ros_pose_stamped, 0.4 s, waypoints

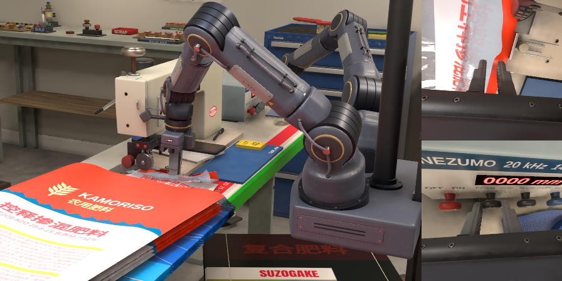R 526 -694 39, 57 -22 -79, 0 -96 27, 29. L 491 86 30, 7 -3 -100, 10 -99 4, 16. Base. Camera -224 1556 586, 37 -89 -28, -92 -39 2
right_pose: {position: {x: 0.5260, y: -0.6942, z: 0.0391}, orientation: {x: 0.945, y: 0.040, z: 0.297, w: 0.129}}
right_gripper: {position: 0.0294}
left_pose: {position: {x: 0.4909, y: 0.0863, z: 0.0298}, orientation: {x: 0.998, y: 0.053, z: 0.035, w: 0.017}}
left_gripper: {position: 0.0158}
base: {forward: 0.0000, left: 0.0000, turn_left: 0.000}

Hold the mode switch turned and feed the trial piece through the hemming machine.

right_pose: {position: {x: 0.5268, y: -0.6961, z: 0.0397}, orientation: {x: 0.953, y: -0.005, z: 0.303, w: -0.013}}
right_gripper: {position: 0.0210}
left_pose: {position: {x: 0.4900, y: 0.0864, z: 0.0271}, orientation: {x: 0.998, y: 0.053, z: 0.035, w: 0.017}}
base: {forward: 0.0002, left: 0.0000, turn_left: 0.000}
